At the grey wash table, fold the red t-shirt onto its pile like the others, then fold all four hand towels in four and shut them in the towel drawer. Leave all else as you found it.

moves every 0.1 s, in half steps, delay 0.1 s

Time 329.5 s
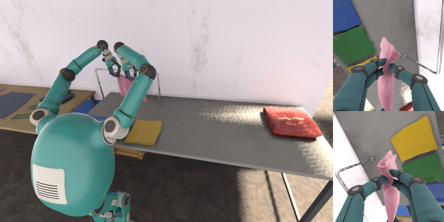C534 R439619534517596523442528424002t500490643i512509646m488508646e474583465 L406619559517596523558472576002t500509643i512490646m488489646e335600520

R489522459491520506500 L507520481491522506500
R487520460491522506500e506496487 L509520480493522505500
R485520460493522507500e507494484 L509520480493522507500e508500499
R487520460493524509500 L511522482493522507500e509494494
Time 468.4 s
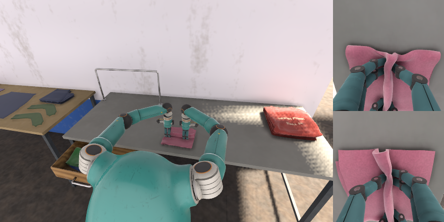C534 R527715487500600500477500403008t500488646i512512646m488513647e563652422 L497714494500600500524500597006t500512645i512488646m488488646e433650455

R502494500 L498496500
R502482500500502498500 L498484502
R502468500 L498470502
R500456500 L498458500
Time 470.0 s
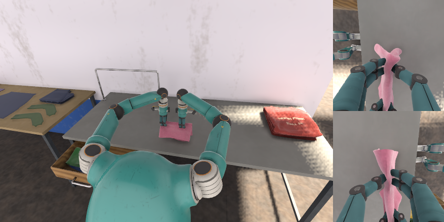C534 R520682479501600501476501403007t500488646i512511646m488512647e565636422 L489682487500600501523499597005t500511645i512489646m488488646e421635457

R492492489 L492490491
R495496497 L495496497
R498498500
hold
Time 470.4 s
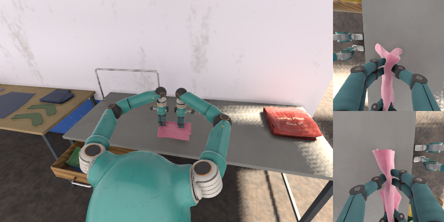C534 R519681478501600500475500403007t500488646i512511646m488512647e565636422 L489681486500600500524500597005t500511645i512489646m488488646e420634457

hold
hold
hold
hold
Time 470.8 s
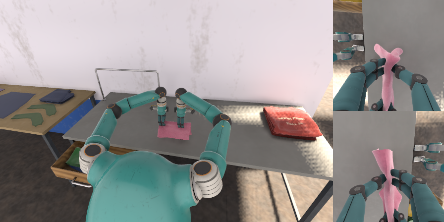C534 R519681478500600500476500403006t500488646i512511646m488512647e565636422 L489681486500600500524500597005t500511645i512489646m488488646e420634457

hold
hold
hold
hold
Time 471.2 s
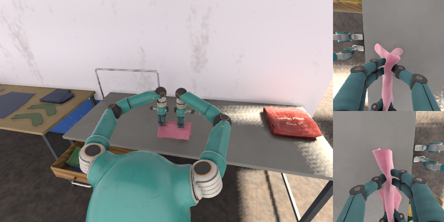C534 R519681478500600500476500403006t500488646i512511646m488512647e565636422 L489681486500600500524500597005t500511645i512489646m488488646e420634457

hold
hold
hold
hold
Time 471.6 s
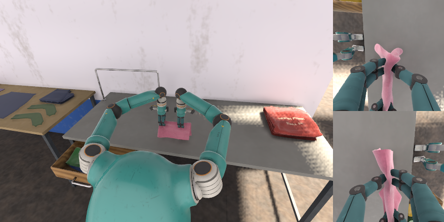C534 R519681478500600500476500403006t500488646i512511646m488512647e565636422 L489681486500600500524500597005t500511645i512489646m488488646e420634457

hold
B500502500
B500505500
B500509500
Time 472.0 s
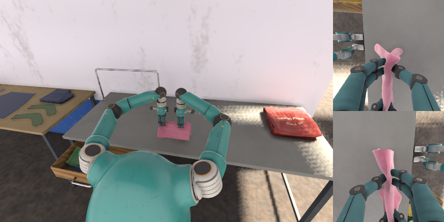C534 R518681478500600500476500403006t500488646i512511646m488512647e564636422 L488681486500600500524500597005t500511645i512489646m488488646e419634457

L498500500 B500513500
B500516500
B500518500
B500521500
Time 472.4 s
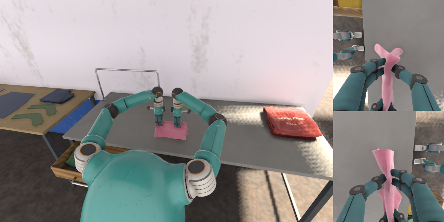C534 R511681480500600500476500403006t500488646i512511646m488512647e558636423 L481681488500600500524500597005t500511645i512489646m488488646e413634459

B500524500
B500527500
B500529500
B500531501
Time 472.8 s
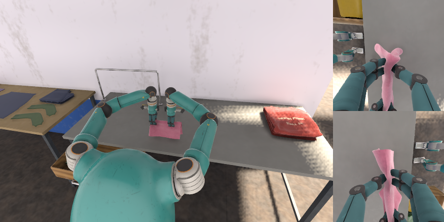C534 R500681483500600500476500403006t500488646i512511646m488512647e546636426 L470681490500600500524500597005t500511645i512489646m488488646e401634462

B500532501
B500534500
B500536500
B500537500
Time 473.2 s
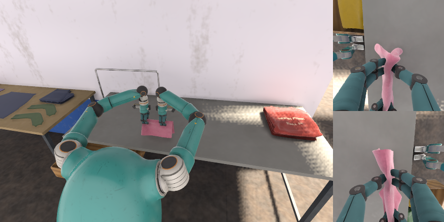C534 R483681487500600500476500403006t500488646i512511646m488512647e531636430 L453681494500600500523500597005t500511645i512489646m488488646e386634465

B500538500
B499538500
B499538500
B500538500
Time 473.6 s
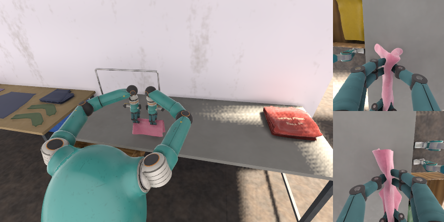C534 R468681490500600500476500403006t500488646i512511646m488512647e515636434 L438681498500600500523500597005t500511645i512489646m488488646e370634469

B500538500
B500537501
B500536501
B500535500
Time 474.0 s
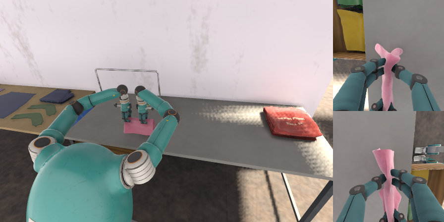C534 R452681495501600500476500403006t500488646i512511646m488512647e498636438 L422681502500600500523500597005t500511645i512489646m488488646e353634473

B500534500
B500532500
B500530500
B500528500
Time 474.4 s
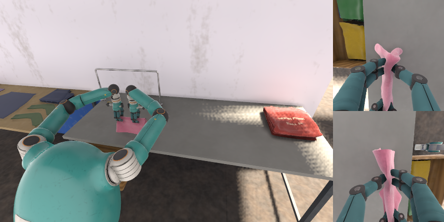C534 R438681498501600500476500403006t500488646i512511646m488512647e484636441 L408681505500600500523500597005t500511645i512489646m488488646e339634476

B500526500
B500523500
B500520500
B500517500
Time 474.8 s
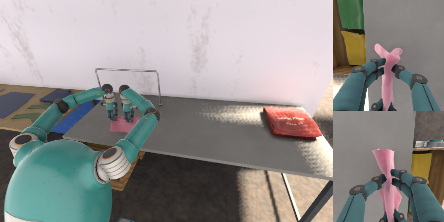C534 R428681500501600500476500403006t500488646i512511646m488512647e474636444 L398681508500600500523500597005t500511645i512489646m488488646e329634479

B500514500
B500511500
B500508500
B500505500
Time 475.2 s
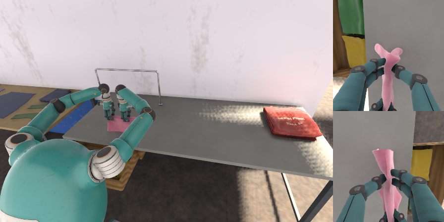C534 R423681502501600500476500403006t500488646i512511646m488512647e469636445 L393681509500600500523500597005t500511645i512489646m488488646e324634480

hold
hold
hold
hold
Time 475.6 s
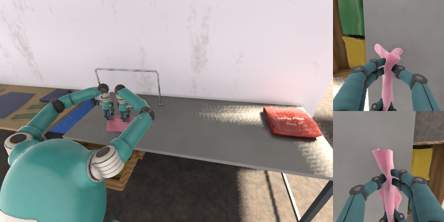C534 R423681502500600500476500403006t500488646i512511646m488512647e469636445 L393681509500600500523500597005t500511645i512489646m488488646e324634480

hold
R497500496 L499500496
R498500490 L498500490
R497500482 L495500483
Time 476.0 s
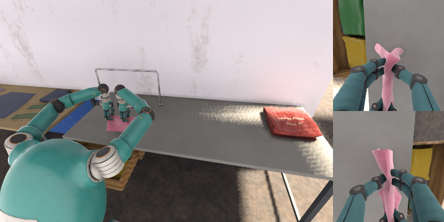C534 R422681500501600500476500403006t500488646i512511646m488512647e469636445 L392681508500600500523500597005t500511645i512489646m488489646e323634480

R492500475 L492500477
R490500467 L488500468
R489500461498500500500 L487502460
R485502452 L487502451498500500500
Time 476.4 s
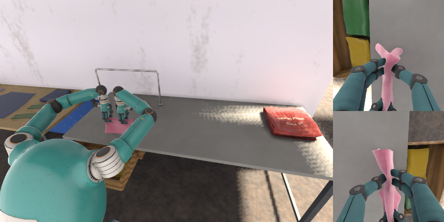C534 R420681492500600500476500403006t500488646i512511646m488512647e473637443 L390681500500600500523500597005t500511645i512489646m488489646e318634480

R484504444498500500500 L484504446496500501500
R483506440496500501500 L481504440
R481506436494500503500e518502489 L481506436496500501500
R481506436494500503500e518484489 L483508436494500503500
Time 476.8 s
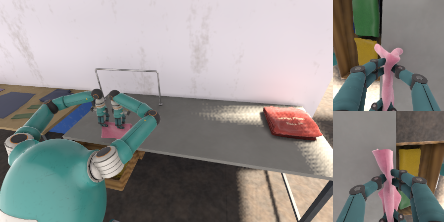C534 R416682481500600498476498403006t500488645i512511646m488512647e477638441 L386682488500600498523502597005t500511645i512489646m488489646e312635480

R483508436494500501500e516482489 L483508438492502503500
R483510440492500501500e513496492 L483510440492502501500
R482512442490500504500 L484512442492500501500
R484522444489500504500 L484520442489500504500
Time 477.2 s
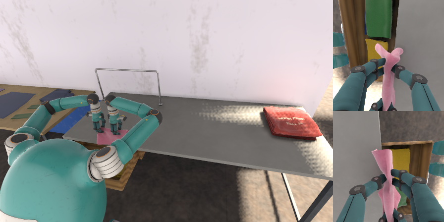C534 R412685467498600493476493403006t500488645i512512646m488512647e480637439 L382685474498600493524507597005t500511645i512489646m488489646e309637479

R486526444487500504500 L486526444487500504500
R486534446482500503500 L487536447484500503500
R485542450480500503500 L487542449480500503500
R486548454479500506500 L488546453479500506500
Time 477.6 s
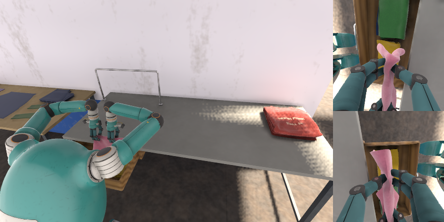C534 R409692454496598481477481405006t500489645i512512646m488512647e481643439 L379692462496598482524519595005t500511645i512488647m488488646e307643479

R488548457479500506500 L488548457479500506500
R491546463479500506500 L491548463479500506500m500510496
R493546469479500506500 L491546469477500506500
R494548475477500506500e499536496 L492548475475500506500
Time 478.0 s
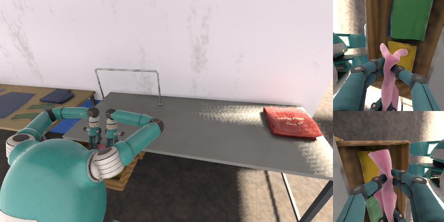C534 R407704445491593463478462410006t500489645i512512647m488512647e481652438 L376704452490592463522538590005t500510645i512488647m488488647e307651478

R494548479475500506500e497536496 L494550479476500504500
R495548483479500506500 L495548483478500504500
R498548488485500505500 L496546489485500505500
R500546498 L499546496
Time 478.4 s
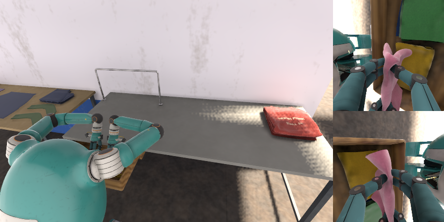C534 R406713441488586451480449416006t500489645i512512647m488513647e480660437 L376713449488586451521550584005t500510645i512488647m488488647e307660477

R501544508 L501544506
R505540515504500499500 L503542516504500499500
R507538519508500499500 L504538522506500499500
R506534523511500496500 L506534523511500496500
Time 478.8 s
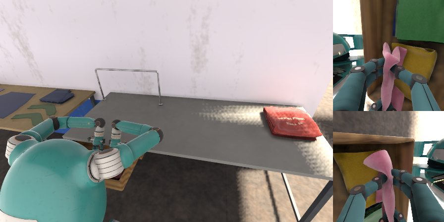C534 R407722444488587452480451415006t500489645i512512647m488513647e478665436 L376722452488587452521549584005t500510645i512488647m488488647e308664476

R506530523517500495500 L506530523517500495500
R506526521523500494500 L504526524521500494500
R506524521525500494500 L504524524525500494500
R506522521525500494500e505506493 L506522521525500494500
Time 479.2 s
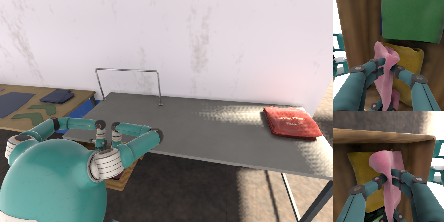C534 R408729449492594466478466409006t500489645i512512646m488512647e479665436 L378729457492594466523535591005t500510645i512488647m488488646e308665475

R506518521524500496500 L505518519525500494500
R505516519522502496500 L503516518522500496500
R505512515517502495500 L503514516518500497500
R502510514515500495500 L502510514515500495500
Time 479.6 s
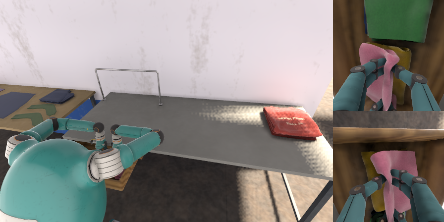C534 R409733454496598483476483404006t500488645i512511646m488512647e479666435 L379733462495599484524517596005t500511645i512489646m488488646e307665475

R502508512513500496500 L502506512513500496500
R503506508510500498500 L501506508510500498500
R503502506508500499500 L501504508508500499500
R501502504506500499500 L501502504506500499500
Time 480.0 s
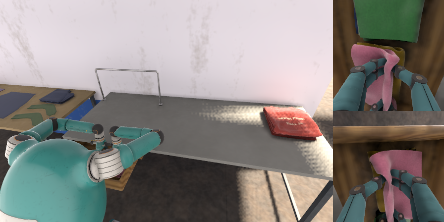C534 R410734456497599490476490403006t500488645i512511646m488512647e480666434 L379734464497599490524510596005t500511645i512489646m488489646e306665475

R501502504504500499500m500490496 L500502502504500499500
hold
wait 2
R500500500502500500500 L500500500502500500500
L500500500504500499500
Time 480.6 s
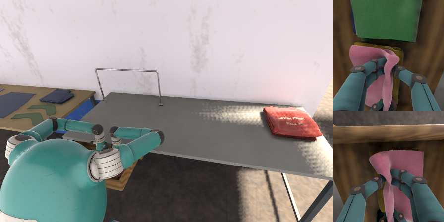C534 R410734457497600492476492403006t500488646i512511646m488512647e480666434 L380734464498600492524508597005t500511645i512489646m488489646e306665475

R500500500506500497500t500510496i500493498m500492497 L498500500506500499500t500491496i500507498m500507498
R500500500508500497500t500501499i500500499m500499499 L498500502508500499500t500499498i500500499m500500499
R500498500510500498500t500496500i500504501m500504500 L500500502510500496500t500505500i500496500m500496500
R500500502510500498500t500496500 L500500502510500496500t500505500i500496500
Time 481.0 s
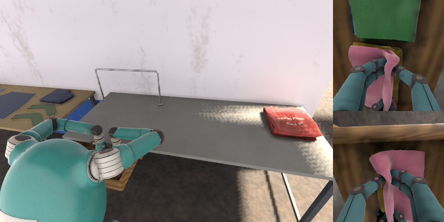C534 R410734457499600496476496403009t500486646i512512646m488512647e480666434 L379734464499600497525503597008t500513645i512488646m488488646e306665475

R500500502510500498500t500493499i500508500m500508500 L500500502510500498500t500508500i500492501m500492501
R500500502512500498500t500495499i500506500m500505500 L502500502510500498500i500493501m500493501
R501500504511500496500t500491499i500508500m500507500 L503500504512500498500t500508499i500492500m500492500
R501500504510500496500t500496500i500504500m500503500 L501500504512500498500t500504500i500496500m500496500e500494502
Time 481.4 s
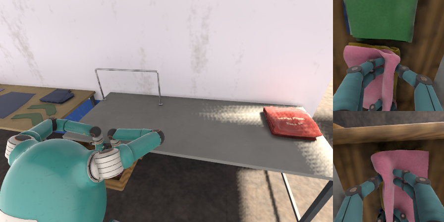C534 R410734458501600506476506403025t500478645i512520647m488520647e480666434 L380734465501600506524494597025t500522645i512480647m488479647e306665475

R501500504510500498500t500494500i500506500m500507500 L501500504510500496500t500506500i500494500m500494500
R503500504512500498500m500505500 L501500506510500496500i500495500
R501500506513500496500t500496500i500505500m500505500 L501500506514500498500t500504500i500495500m500495500
R501500508515500495500m500503500 L501500508516500497500
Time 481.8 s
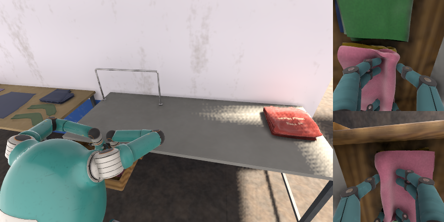C534 R410734459503599513476513404035t500473645i512525647m488526647e480666434 L380734466503599513524487596036t500527645i512475647m488474647e306664475

R502498510517500495500 L502500510517500495500
R504498513517500495500 L504498513519500495500
R502498514519500495500 L504498513519500495500
R502496510520500497500 L502496510518500497500
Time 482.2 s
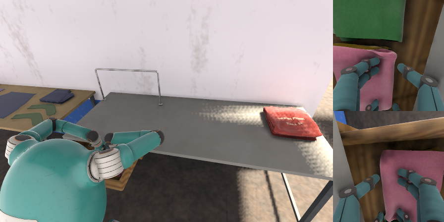C534 R411734462507596528477529407039t500471645i512528647m488528647e480667434 L381734469507596528523471593039t500529645i512472647m488472647e306665475

R503490504512500498500 L501490506512500498500
R502482502 L500480502506500499500
R500468500 L500468498500500500500
R499456496496500501500 L499456496496500501500e502470510
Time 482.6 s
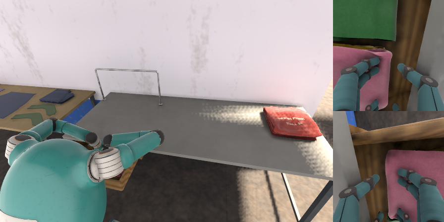C534 R411729463508594533477534409039t500471645i512528647m488528647e480665435 L381729470508594533523466591039t500529645i512472647m488472647e306664475

R499452494492500501500 L499452494492500501500e502464510
R499454494490500502500 L501454494490500502500
R499454492486500502500 L503454491487500504500
R500454490484500503500 L502454489485500505500
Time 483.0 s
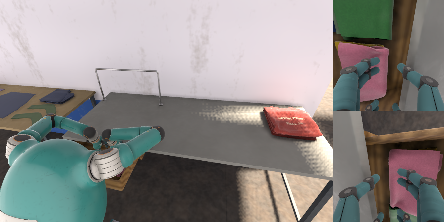C534 R411719461506596526477527406039t500471645i512528647m488528647e481659436 L381719468506596526524473593039t500529645i512472647m488472647e306657477

R502454489487500504500 L502452489486500502500
R502454489487500504500 L504454489486500502500
R505454491486500502500 L504454489487500504500
R505454493488500502500 L505454493489500504500
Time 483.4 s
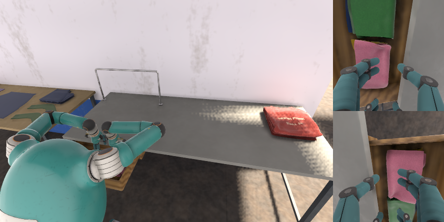C534 R411710459504598517476518404039t500471645i512528647m488528647e483652436 L381710466504598517524482595039t500529645i512472647m488472647e307651478

R505458491490500504500 L507458493490500502500
R505462493490500504500 L507462493490500502500
R505472495492500501500 L505472495
R504482497 L504482499496500501500
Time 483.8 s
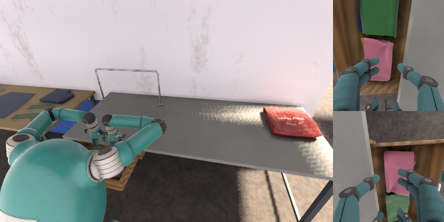C534 R413700457502600509476509403039t500471645i512528647m488528647e484648436 L383700464502599510524490596039t500529645i512472647m488472647e309647479

hold
hold
hold
B497501500
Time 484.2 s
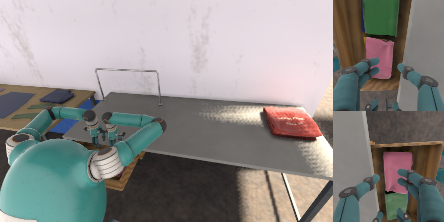C534 R413699457502600509476509403039t500471645i512528647m488528647e484647436 L383699464502600509524491597039t500529645i512472647m488472647e309646479

B488504500
B475508500
R495496495500500500500 B462512500
B452515499
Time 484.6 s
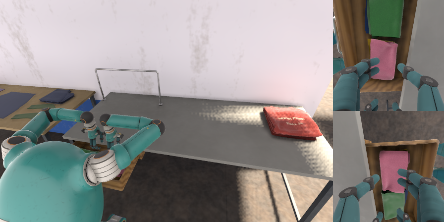C534 R406699446502600508476508403039t500471645i512528647m488528647e479647427 L376700453502600508524491597039t500529645i512472647m488472647e303646470

B446517499
B443518499
B443518500
B447517500
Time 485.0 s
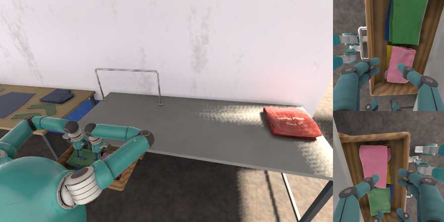C534 R394699425502600509476509403039t500471645i512528647m488528647e465647405 L364699433502600509525491597039t500529645i512472647m488472647e290646448

L500500500 B454515500
B464512499
B476508499
B489503500
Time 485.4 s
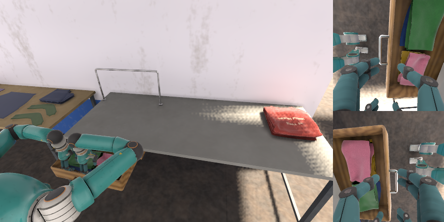C534 R384699410502600509476509403039t500471645i512528647m488528647e456647389 L354699417502600509525491596039t500529645i512472647m488472647e281646433

hold
hold
hold
hold
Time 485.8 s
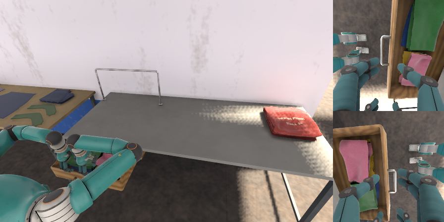C534 R385699410502600508476509403039t500471645i512528647m488528647e456647389 L355700418502600509525491597039t500529645i512472647m488472647e281646433

hold
hold
hold
R500508498
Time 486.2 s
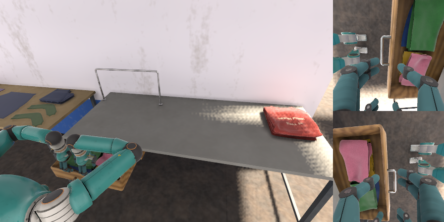C534 R385699410502600509476509403039t500471645i512528647m488528647e456647389 L355699418502600509525491596039t500529645i512472647m488472647e281646433

R499516494502500500500i500499500m500499500
R500530490506500499500t500504499i500497499m500497499
R500542486508500499500t500503500i500497500m500497500
R499550484508500497500t500503499m500497499
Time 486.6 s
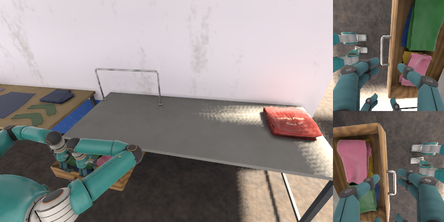C534 R385706408503599512476512404035t500474645i512526646m488526646e456651388 L355699418502600509525491596039t500529645i512472647m488472647e281646433

R499550484510498496500t500502500i500498500m500498500
R501550484510500498500t500502500m500498500
R501546484508500499500t500505499i500496499m500496499
R500534488t500500501i500499500m500499500
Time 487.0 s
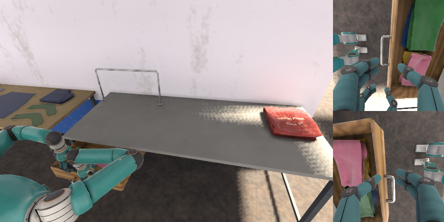C534 R385716404504598519476519405030t500476645i512524646m488523646e456658387 L355699418502600509525491596039t500529645i512472647m488472647e281646433

R501522494504500499500t500504499i500495499m500496499
R500510498t500500501i500499500m500500501
R500502498t500499501i500500501m500501501
Ri500502501
